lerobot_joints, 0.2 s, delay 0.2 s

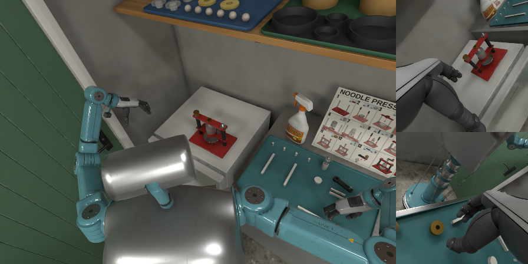R joints 88 131 -101 93 126 -92 -123, 77 -569 74, 0 0 -100, 17 98 0, 46, tips 15 16 124, 24 77 126, 6 77 125. L joints 79 30 -31 81 78 -101 -21, 552 198 271, 0 0 -100, -50 86 0, 96, tips 15 12 123, 21 -106 124, 4 -106 125. Torso joints 342. Base. Camera -199 -162 986, 65 8 -76, -5 -99 -15
{"right_j1.pos": 88.3, "right_j2.pos": 130.6, "right_j3.pos": -101.3, "right_j4.pos": 93.5, "right_j5.pos": 126.3, "right_j6.pos": -92.1, "right_j7.pos": -122.7, "right_grip.pos": 48, "right_thumb_x.pos": 15.2, "right_thumb_y.pos": 16.1, "right_thumb_z.pos": 124.3, "right_index_x.pos": 24.1, "right_index_y.pos": 77.1, "right_index_z.pos": 125.7, "right_middle_x.pos": 6.3, "right_middle_y.pos": 77.1, "right_middle_z.pos": 125.3, "left_j1.pos": 79.5, "left_j2.pos": 30.2, "left_j3.pos": -30.9, "left_j4.pos": 80.7, "left_j5.pos": 77.5, "left_j6.pos": -100.8, "left_j7.pos": -20.9, "left_grip.pos": 100, "left_thumb_x.pos": 15.2, "left_thumb_y.pos": 12.0, "left_thumb_z.pos": 123.1, "left_index_x.pos": 21.2, "left_index_y.pos": -105.7, "left_index_z.pos": 124.2, "left_middle_x.pos": 4.1, "left_middle_y.pos": -106.2, "left_middle_z.pos": 125.3, "t1.pos": 342.0, "forward.pos": 0.0, "left.pos": 0.0, "turn_left.pos": 0.0}

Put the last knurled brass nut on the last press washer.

{"right_j1.pos": 89.4, "right_j2.pos": 129.6, "right_j3.pos": -105.0, "right_j4.pos": 92.6, "right_j5.pos": 125.3, "right_j6.pos": -89.5, "right_j7.pos": -124.0, "right_grip.pos": 48, "right_thumb_x.pos": 15.3, "right_thumb_y.pos": 15.9, "right_thumb_z.pos": 124.3, "right_index_x.pos": 24.1, "right_index_y.pos": 76.8, "right_index_z.pos": 125.6, "right_middle_x.pos": 6.3, "right_middle_y.pos": 76.8, "right_middle_z.pos": 125.3, "left_j1.pos": 79.5, "left_j2.pos": 30.2, "left_j3.pos": -30.9, "left_j4.pos": 80.7, "left_j5.pos": 77.5, "left_j6.pos": -100.8, "left_j7.pos": -20.9, "left_grip.pos": 100, "left_thumb_x.pos": 15.2, "left_thumb_y.pos": 12.0, "left_thumb_z.pos": 123.1, "left_index_x.pos": 21.2, "left_index_y.pos": -105.7, "left_index_z.pos": 124.2, "left_middle_x.pos": 4.1, "left_middle_y.pos": -106.2, "left_middle_z.pos": 125.3, "t1.pos": 342.1, "forward.pos": -0.2, "left.pos": 0.0, "turn_left.pos": 0.0}
